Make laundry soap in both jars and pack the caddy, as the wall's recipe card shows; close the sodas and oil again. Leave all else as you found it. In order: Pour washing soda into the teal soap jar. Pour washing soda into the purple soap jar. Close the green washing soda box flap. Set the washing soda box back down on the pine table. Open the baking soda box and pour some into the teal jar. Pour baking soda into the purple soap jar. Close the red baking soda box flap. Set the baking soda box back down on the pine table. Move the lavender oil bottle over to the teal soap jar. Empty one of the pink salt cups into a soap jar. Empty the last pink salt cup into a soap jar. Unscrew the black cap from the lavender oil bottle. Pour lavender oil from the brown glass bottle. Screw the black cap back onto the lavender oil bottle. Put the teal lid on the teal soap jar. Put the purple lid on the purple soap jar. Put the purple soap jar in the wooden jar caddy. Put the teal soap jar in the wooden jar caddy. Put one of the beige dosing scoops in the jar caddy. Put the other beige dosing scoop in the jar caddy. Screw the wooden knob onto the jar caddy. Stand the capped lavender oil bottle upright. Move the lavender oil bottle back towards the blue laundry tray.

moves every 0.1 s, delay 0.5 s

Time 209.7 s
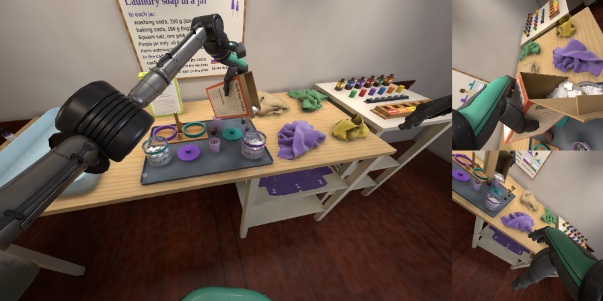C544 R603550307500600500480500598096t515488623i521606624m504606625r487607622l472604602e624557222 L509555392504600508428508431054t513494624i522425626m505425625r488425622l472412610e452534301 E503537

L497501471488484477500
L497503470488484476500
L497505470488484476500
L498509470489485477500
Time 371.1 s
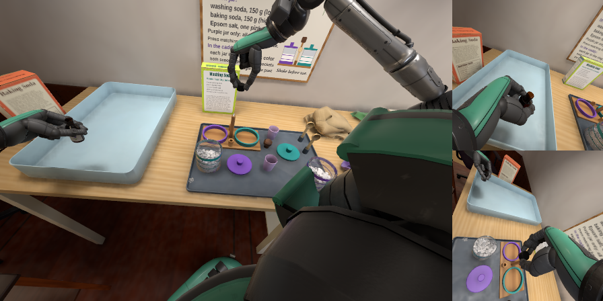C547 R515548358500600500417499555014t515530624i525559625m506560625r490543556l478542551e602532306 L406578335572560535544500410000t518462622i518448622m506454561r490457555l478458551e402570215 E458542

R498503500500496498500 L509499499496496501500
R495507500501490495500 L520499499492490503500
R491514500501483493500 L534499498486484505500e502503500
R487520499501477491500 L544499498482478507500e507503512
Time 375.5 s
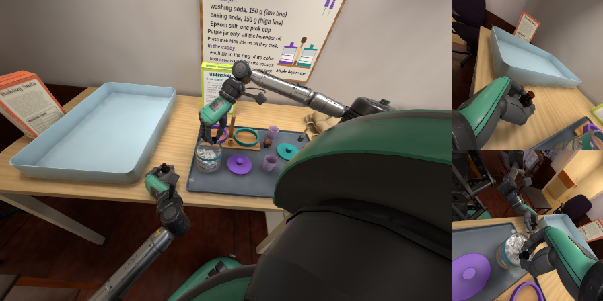C547 R497593349499600500420499440013t516530624i524559626m506559625r490543556l478542551e584551321 L459613332512538592599500487000t519462621i518448622m506454561r490457555l478458551e432596215 E458542

hold
Rt500512497
R499495500499499500500t501509498i499493498m499496499
R496487498498497500500
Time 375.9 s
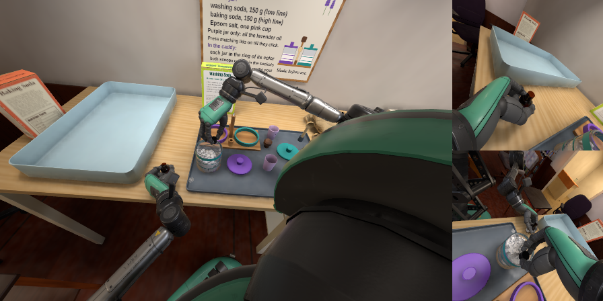C547 R498592349499600500420499440013t516530624i524559626m506559625r490543556l478542551e584553321 L459613332512538592599500487000t519462621i518448622m506454561r490457555l478458551e432596214 E458542

R491474496497494500500t502509498m500496498
R487463495495491500500i498494498
R481462492492486500500
R474469489489481500500e450509518
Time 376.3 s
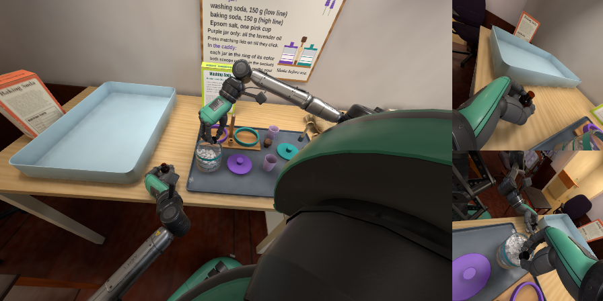C547 R497592349500600499420499440014t514530624i524558626m506560626r490543556l478542551e583553321 L459613332512538592599500487000t519462621i518448622m506454560r490457555l478458551e432596214 E458542

R466480485488476499500t502510497e443500519
R460490482488471498500i499493498e437492517
R457497480493471495500t503512496i499492497m499495498e435487513
R457500478500472492500t503513496e439477508 Lt498473487
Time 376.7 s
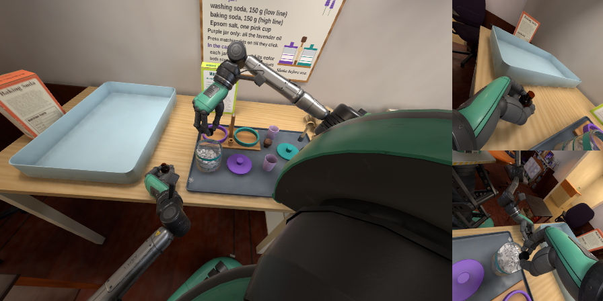C547 R492578346500600491429494430014t514530625i524558626m507560626r490543556l478542551e571557326 L459613332512538592599500487000t519462621i518448622m506454560r490457555l478458551e432596215 E458542

R460506478505474491500e445467505
R465515481508477491500e451469499
R471528484509482492500e457479494
R478538487507486494500e466487492
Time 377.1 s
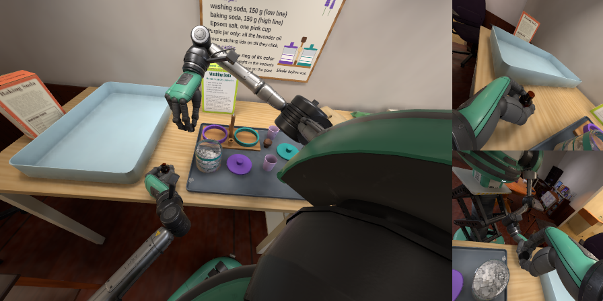C547 R476573338510597477461483409014t515530624i524558626m506560626r490543556l478542551e545555333 L459613332512538592599500487000t519462622i518448622m506454560r490457555l478458551e432596214 E458542

R485539492505490496500e476495492
R491530495503494498500e483501494
R495517497502497499500
R498507499t501511497m500496498
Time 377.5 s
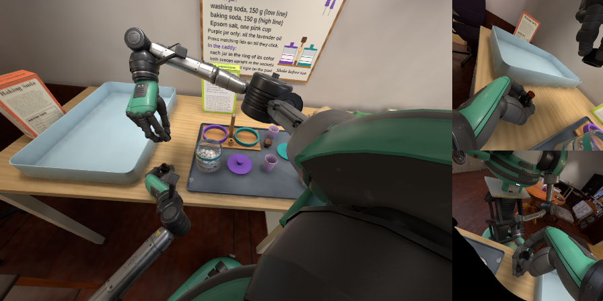C547 R461580330529595493494495400013t515530624i525558626m506559626r490543556l478542551e522543334 L459613332512538592599500487000t519462622i518448622m506454560r490457555l478458551e432596215 E458542

R500502500500500500500t501509498i498493498m500497499
R500500500
hold
hold
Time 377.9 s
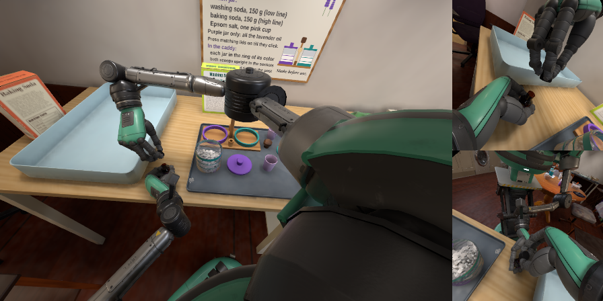C547 R457593328534594502504500400013t515530624i525558626m506559626r490543556l478542551e514542331 L459613332512538592599500487000t519462622i518448622m506454560r490457555l478458551e432596214 E458542

Re500496501
Re500489502
Re499483502
Re497482501
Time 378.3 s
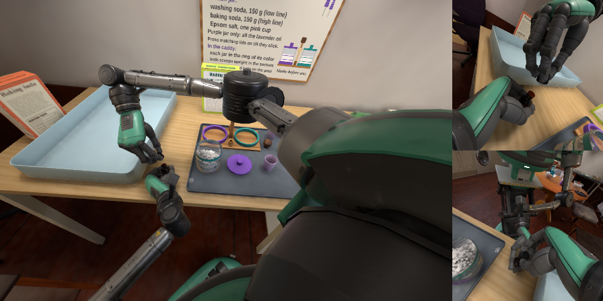C547 R456593328534594502504500400014t515530624i524558626m506560626r490543556l478542551e514543331 L458613332512538592599500487000t519462622i518448622m506454560r490457555l478458551e432596215 E458542

Re497482499
Re496482499
hold
hold
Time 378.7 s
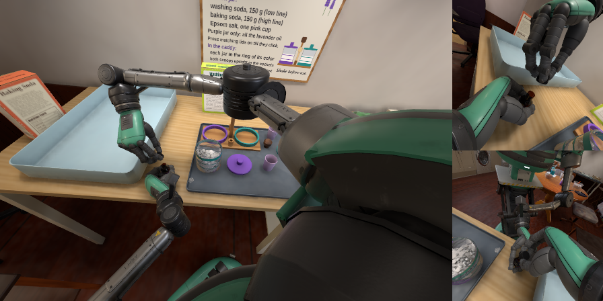C547 R457593328534594502505500400014t515530624i524558626m506560626r490543556l478542551e514538331 L459613332512538592599500487000t519462622i518448622m506454560r490457555l478458551e432596214 E458542

hold
hold
hold
hold
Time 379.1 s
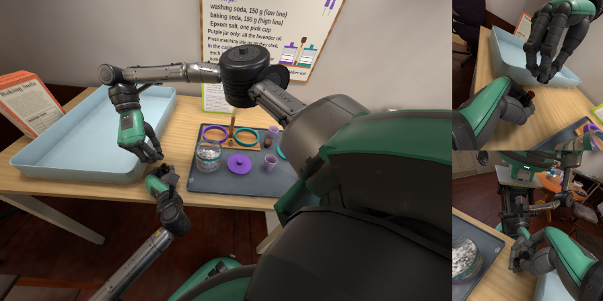C547 R456593328534594502504500400014t515530624i524558626m506560626r490543556l478542551e512531331 L459613332512538592599500487000t519462622i518448622m506454560r490457555l478458551e432596215 E458542

Lt497473486i502516492
hold
hold
hold
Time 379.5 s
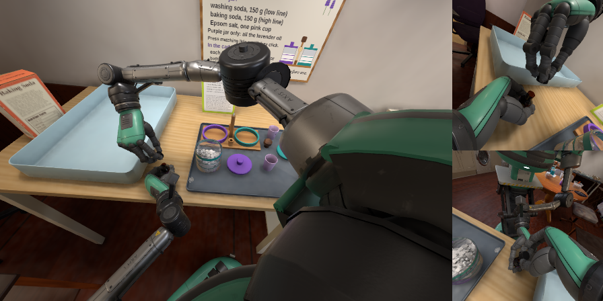C547 R456593328534594502504500400014t515530624i524558626m506560626r490543556l478542551e512531331 L459613332512538592599500487000t519462622i518448622m506454560r490457555l478458551e432596214 E458542

hold
hold
hold
hold
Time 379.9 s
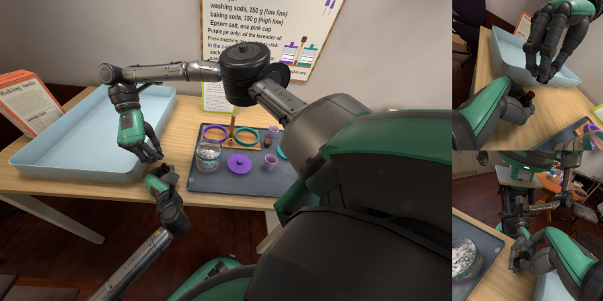C547 R456593328534594502504500400014t515530624i524558626m506560626r490543556l478542551e512531331 L459613332512538592599500487000t518462622i517448622m506454560r490457555l478458551e432596214 E458542

hold
hold
R500499499
hold
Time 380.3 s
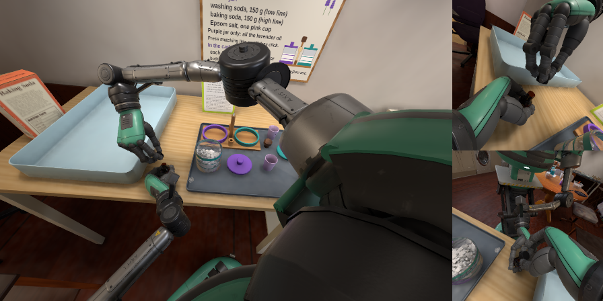C547 R457593328534594501504500400014t515530624i524558626m506560626r490543556l478542551e512531331 L459613332512538592599500487000t518462622i517448622m506454560r490457555l478458551e432596214 E458542

hold
hold
hold
hold
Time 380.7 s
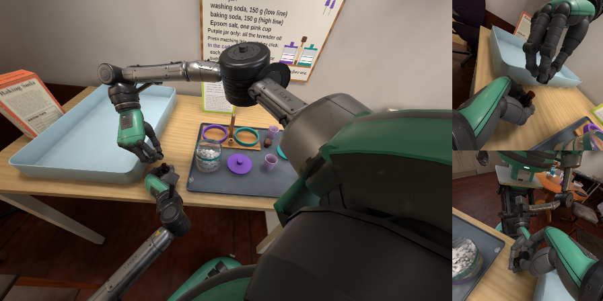C547 R457592328534594502504500400014t515530624i524558626m506560626r490543556l478542551e512531331 L459613332512538592599500487000t518462622i517448622m506454560r490457555l478458551e432596214 E458542

hold
R501508500500499500500e498500499
R501516500
R500516500
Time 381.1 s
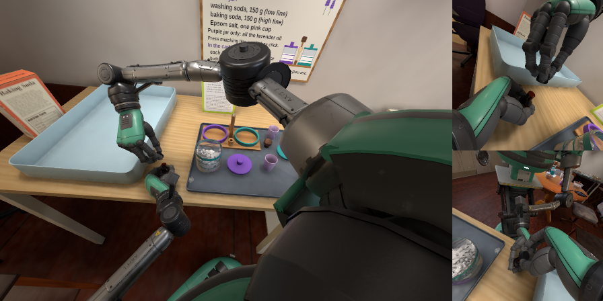C547 R456592328534594502504500400014t515530624i524558626m506560626r490543556l478542551e513531331 L459613332512538592599500487000t518462622i517448622m506454560r490457555l478458551e432596214 E458542

R500513500
R501509500
R502507500
R504504501500500501500
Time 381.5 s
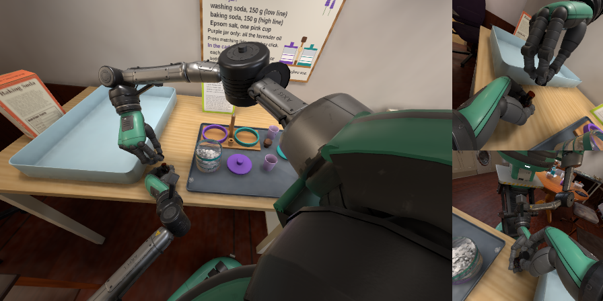C547 R457596328534594502505500400014t515530624i524558626m506560626r490543556l478542551e512532330 L459613332512538592599500487000t518462622i517448622m506454560r490457555l478458551e432596215 E458542

R506501501500500503500
R506501501500500509500 Lt496472486
R506501500499500514500
R506501501499500517500t503511497i498492497m501496499
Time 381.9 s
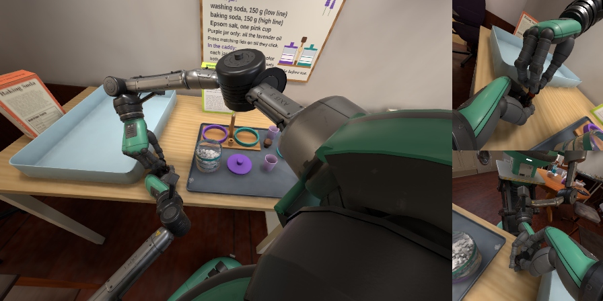C547 R457600328534594502505500400014t515530624i524558626m506560626r490543556l478542551e512535330 L459613332512538592599500487000t518462622i517448622m506454560r490457555l478458551e432596214 E458542

R505503501499500517500t503513497i498491497e533496508
R503504500499500514500e526499505
R501505500499500510500e517503503
R500507500499500505500t502514496i498492497
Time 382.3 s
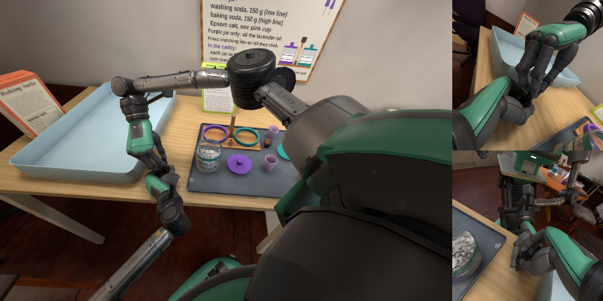C547 R459601328522597502505500400014t515530624i524558626m506559625r490543556l478542551e520534334 L459613332512538592599500487000t517463622i517448622m506454560r490457555l478458551e432596215 E458542

R499508500
hold
hold
hold
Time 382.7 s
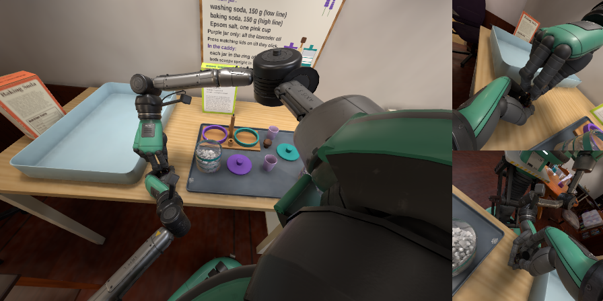C547 R459602328501600501505501400014t516529625i524557626m507558625r490543556l478542551e531534336 L458613332512538592599500487000t517463622i517448622m506454560r490457555l478458551e432596215 E458542

hold
R499504501
R499502501
R498498500500500498500
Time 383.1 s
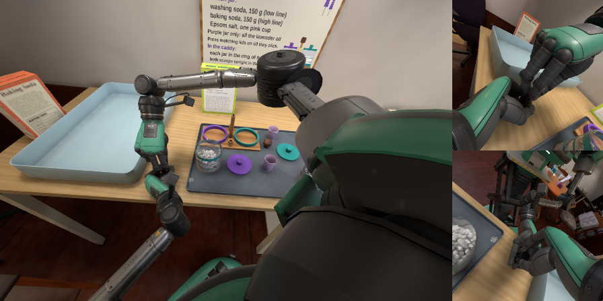C547 R459602328500600500505500400014t516529625i524557625m507558625r490543556l478542551e532534337 L458613332512538592599500487000t517463622i517448622m506454560r490457555l478458551e432596215 E458542

R497495500500500495500
R495495500501500490500
R493495499501500486500t500510498i499494498m499498499
R492497499501500483500
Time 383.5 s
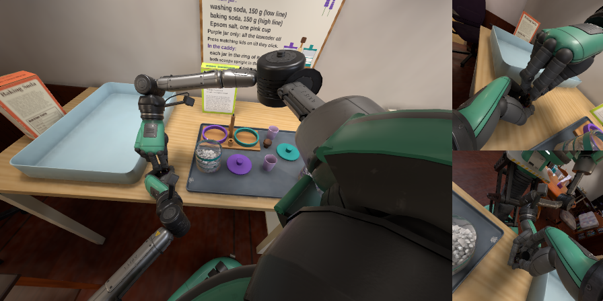C547 R459602328500600500505500400014t516529624i524557625m507558625r490543556l478542551e532534336 L458613332512538592599500487000t517463622i517448622m506454560r490457555l478458551e432596215 E458542

R493498500501500483500
R494499500501500486500
R496499499501501491500
R499500499501500495500
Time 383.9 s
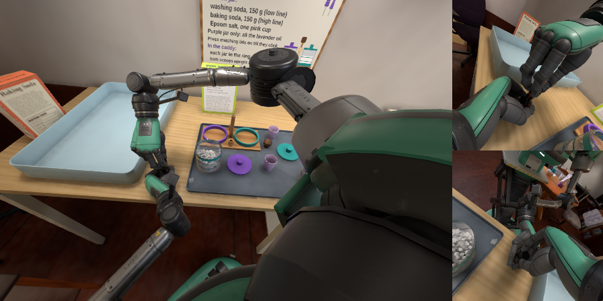C547 R458600328513599501505500400014t516529624i524558626m507559626r490543556l478542551e524533335 L459613332512538592599500487000t517463622i517448622m506454560r490457555l478458551e432596214 E458542

hold
R500500501500500500500
hold
hold
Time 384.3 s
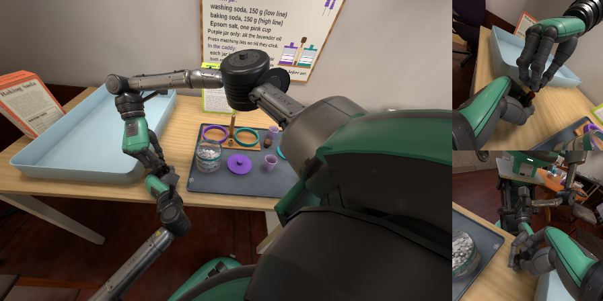C547 R456599328533594501505500400014t515530625i524558626m506560626r490543556l478542551e512535330 L459613332512538592599500487000t517463622i517448622m506454560r490457555l478458551e432596215 E458542

R500499499
R501499498500500501500
R501502498e502497501
R501507499e500499500
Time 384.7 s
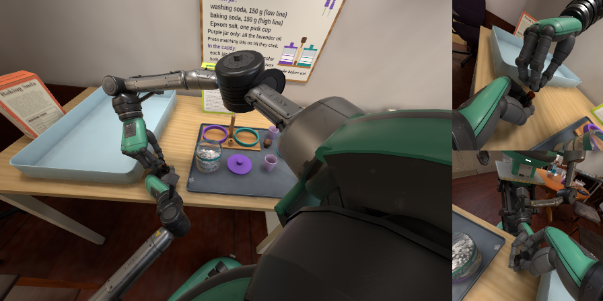C547 R456599328535594502505500400014t514530625i524558626m506560626r490543556l478542551e511535330 L459613332512538592599500487000t517463622i517448622m506454560r490457555l478458551e432596214 E458542

R502506500
R505503501500500501500
R506501501499500506500
R506500500499500512500t503510497m500496498
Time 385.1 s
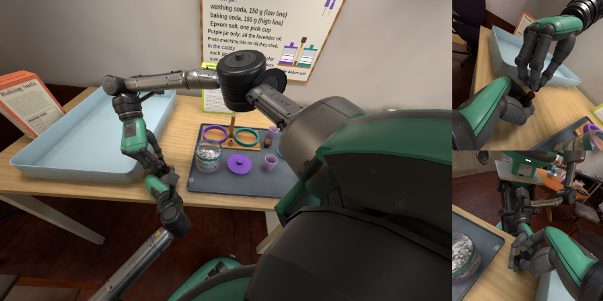C547 R457599327534594502505500400014t514530625i524558626m506560626r490543556l478542551e512534330 L458613332512538592599500487000t517463622i517448622m506454560r490457555l478458551e432596215 E458542

R506500501499500517500
R505501501499500518500
R504503500499500516500m500497499
R502504500499500513500
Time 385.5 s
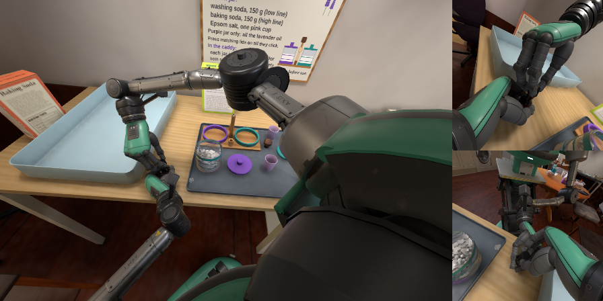C547 R458601327530595501505500400014t514530625i524558626m506560626r490543556l478542551e515534332 L459613332512538592599500487000t517463622i517448622m506454560r490457555l478458551e432596214 E458542

R501504500499500507500t501509498
R499504500
hold
R499501500
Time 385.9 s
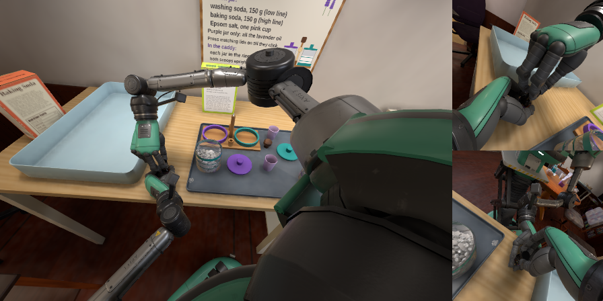C547 R459602327506600501505500400014t516530624i524558626m506559626r490543556l478542551e529534336 L459613332512538592599500487000t517463622i517448622m506454560r490457555l478458551e432596214 E458542

hold
hold
hold
R500500500500514500500
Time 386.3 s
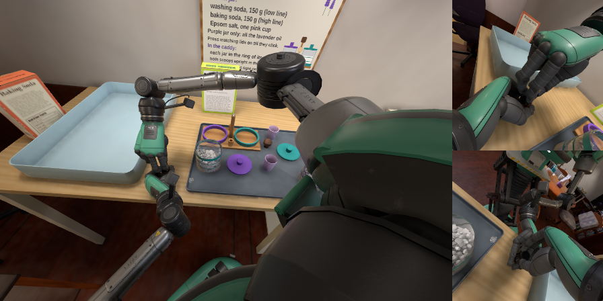C547 R459603327500600500505500400014t516529624i524558626m506559626r490543556l478542551e532535336 L459613332512538592599500487000t517463622i517448622m506454560r490457555l478458551e432596214 E458542

R500500500500535500500
R501500500500549500500
R501500500500552500500
R500501501500553500500t502512497i498492497m500495498
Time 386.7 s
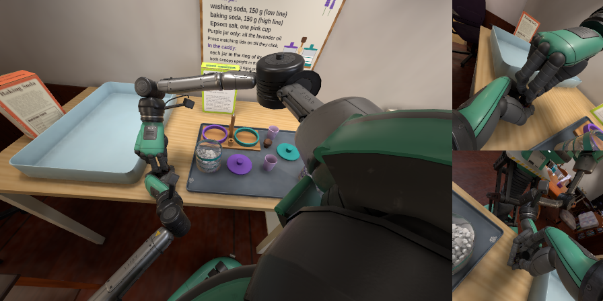C547 R459604327500600500505500400014t516529624i524558626m506559626r490543556l478542551e532535336 L459613332512538592599500487000t517463622i517448622m506454560r490457555l478458551e432596214 E458542

R500501501501553500500t502513496
R501501500501553500500m500494497
R501501501503549501500t503513497i498491497
R502502502506545501500
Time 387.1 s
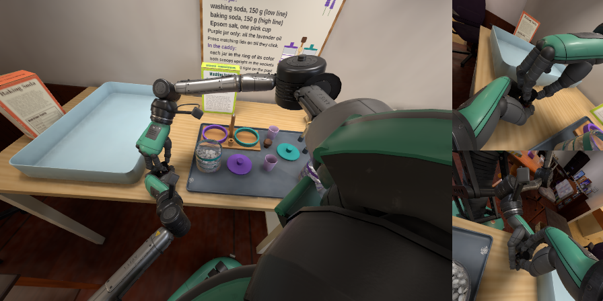C547 R459604327500600500445501417014t515530624i524558626m506560626r490543556l478542551e548535337 L459613332512538592599500487000t517463622i517448622m506454560r490457555l478458551e432596214 E458542

R502502501505546500500
R500501500499556501500
R498501500496562503500 L498502500t498471485i503515493
R498500500498560503500
